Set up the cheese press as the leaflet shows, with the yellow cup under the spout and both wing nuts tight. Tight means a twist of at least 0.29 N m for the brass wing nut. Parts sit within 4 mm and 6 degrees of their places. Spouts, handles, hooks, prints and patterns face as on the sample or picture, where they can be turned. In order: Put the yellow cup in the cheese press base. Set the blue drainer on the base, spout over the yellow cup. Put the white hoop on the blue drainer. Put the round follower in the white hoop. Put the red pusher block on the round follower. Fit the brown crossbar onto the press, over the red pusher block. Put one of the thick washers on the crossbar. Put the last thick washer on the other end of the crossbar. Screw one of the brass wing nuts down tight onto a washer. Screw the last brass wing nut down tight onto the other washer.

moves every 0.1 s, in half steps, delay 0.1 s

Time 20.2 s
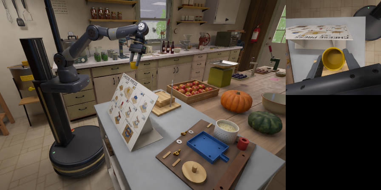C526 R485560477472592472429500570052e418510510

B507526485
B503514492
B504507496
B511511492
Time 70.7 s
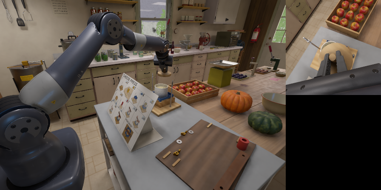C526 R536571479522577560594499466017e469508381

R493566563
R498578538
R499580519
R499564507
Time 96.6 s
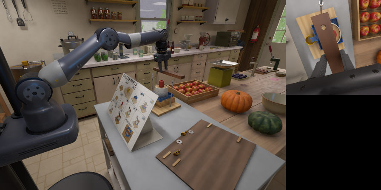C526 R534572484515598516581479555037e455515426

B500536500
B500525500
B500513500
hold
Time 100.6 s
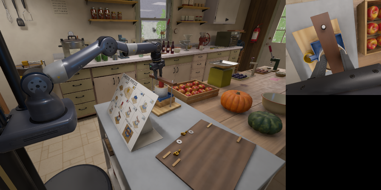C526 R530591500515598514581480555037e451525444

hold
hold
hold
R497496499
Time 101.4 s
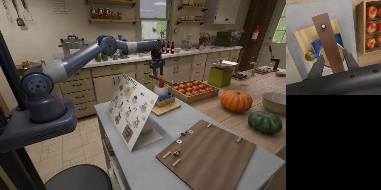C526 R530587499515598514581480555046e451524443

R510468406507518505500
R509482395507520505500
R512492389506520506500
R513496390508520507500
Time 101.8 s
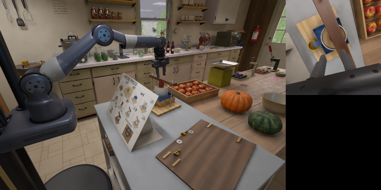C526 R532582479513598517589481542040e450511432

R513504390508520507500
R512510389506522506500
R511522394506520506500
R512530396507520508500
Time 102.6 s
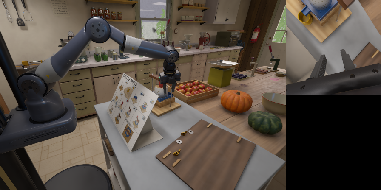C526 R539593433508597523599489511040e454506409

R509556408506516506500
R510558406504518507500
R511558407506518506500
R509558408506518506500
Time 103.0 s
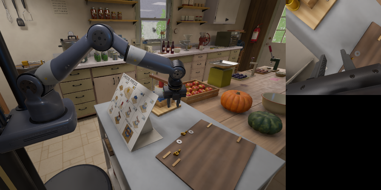C526 R541606413506596526600494498040e460513398

R508558407505518504500
R510556410506518503500
R510562417506516503500
R507566433505512504500
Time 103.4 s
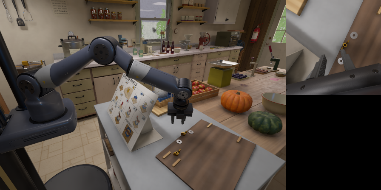C526 R544619393507595530599498485040e464523387

R504560457502508504500
R502546483500504500500
R500528496
hold
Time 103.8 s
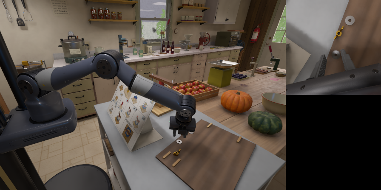C526 R545631386506595531598500480040e467535380

hold
hold
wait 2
R496498502
R497498504
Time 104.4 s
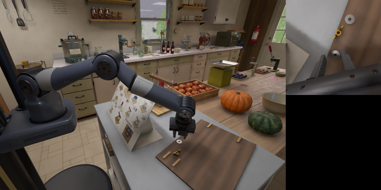C526 R545632386507595531598500480040e468536380

hold
hold
R499516498
R501532497
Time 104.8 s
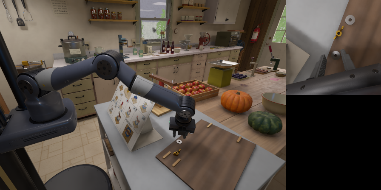C526 R545632386507595531598500480040e468536380

R502536499
R500528500
R498514501
hold
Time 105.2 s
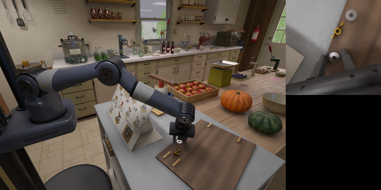C526 R546639386506595531598500480040e469542380

hold
R497500499500500500482
hold
hold
hold
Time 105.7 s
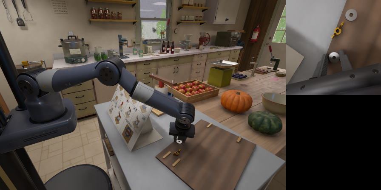C526 R546639386507595531598500480027e469542380

R498498501
R498480501
R498458501
R497434504
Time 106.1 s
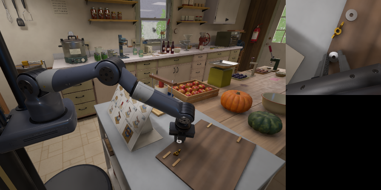C526 R546638386506595531598500479025e469541380

R495424507
R493416513
R493414520
R491416530500502500500
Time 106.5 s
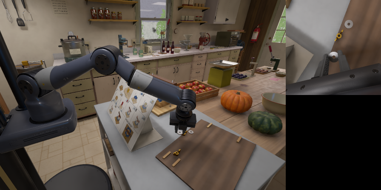C526 R545623387507595531598500479025e466530381

R491418537
R487418548500502500500
R485420556
R483424569500504500500
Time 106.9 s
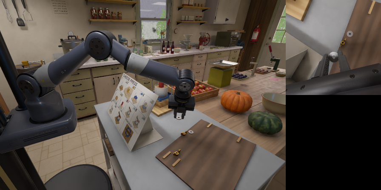C526 R544605395507595531598500478025e461517386

R482434576
R481438586501504502500
R477442592501504502500
R476450595500506500500
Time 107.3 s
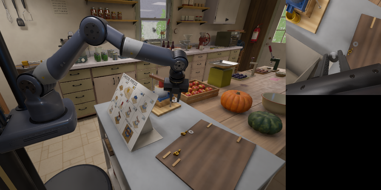C526 R540590412508595531597500475025e455506395

R477454597
R477460599502504499500
R476466602502506499500
R477476604500506500500
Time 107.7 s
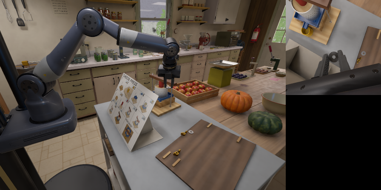C526 R535580433509595530596500472025e449499405

R475482605500506500500
R476488606
R475492605502504499500
R476498606502506499500
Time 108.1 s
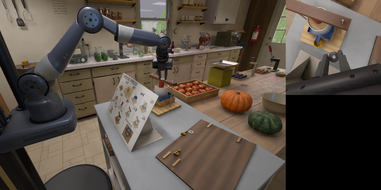C526 R530576456511595530595499468025e446497415

R476502606500506500500
R476504606500506500500
R476504606502506499500
R475502605502504499500
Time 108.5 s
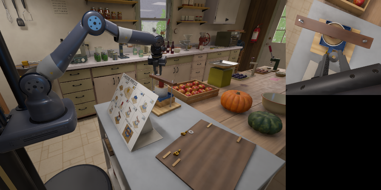C526 R525577480512595529593499464025e444500426

R475502605500504500500
R477504599500506500500
R481506590
R486512562503502501500
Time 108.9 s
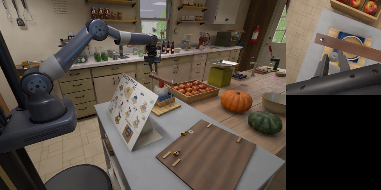C526 R520578503513595529592499460025e443507438

R492520532503502501500
R498512508502502499500
hold
R499498498
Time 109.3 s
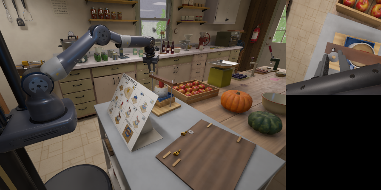C526 R518582512514595529591500458025e443512444

R499498498
hold
hold
R498498496
R499498494
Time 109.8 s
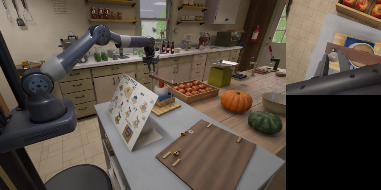C526 R518581512514595529591500458025e443512444

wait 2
R499498498
hold
R500500500
R502502504
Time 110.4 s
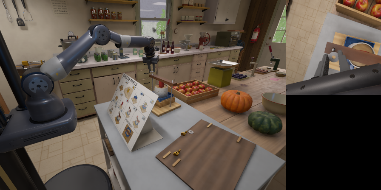C526 R518581512514595529591500458025e443511443

R501504506
R501504506
R504502507
R504502507
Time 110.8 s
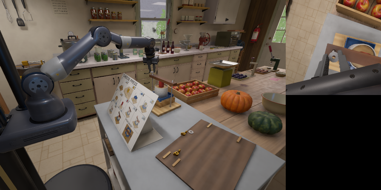C526 R518583513514595529591500458025e444514445

R502504508
R502504508
R502506504
R500508500
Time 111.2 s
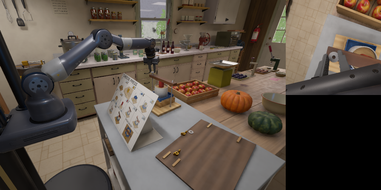C526 R519584515514595529591500458025e445517446

R499508498
R499508498
R499508498
R499510498
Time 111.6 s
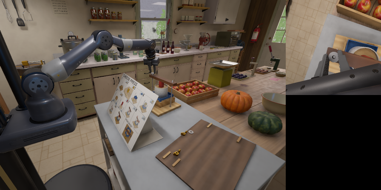C526 R520586516514595529591500458025e445518446

R499510498
R500510496
R500508496
hold
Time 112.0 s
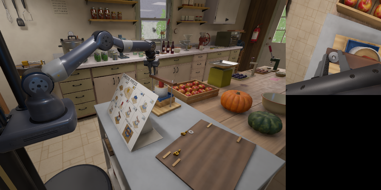C526 R520588516514595529591500458025e446519447

hold
R499498498500500500500
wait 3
R499498498500500500515
hold
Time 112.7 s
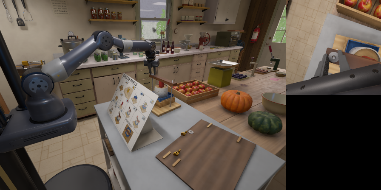C526 R520588516514594530591500458025e446519447

hold
hold
R498496496
R499482494
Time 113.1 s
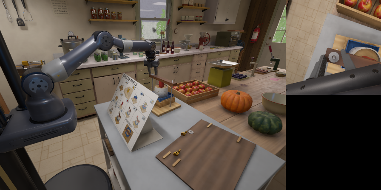C526 R520588516514595529591500458040e446519447

R497468486
R487468459502504499500
R478480430504506498500
R475500409505508497500
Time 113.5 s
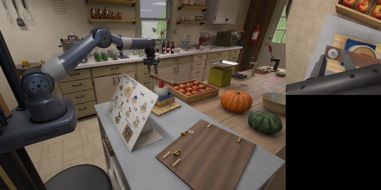C526 R519584512514594530590500457040e444513444

R478520401505508497500
R491530400505510497500
R509534399506510494500
R533538405508512493500
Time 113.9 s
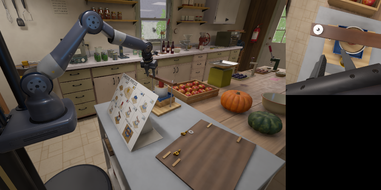C526 R515587492519593533588499452040e438497432

R550538416509512495500
R563542427507512496500
R568544436507510496500
R556556449507508496500
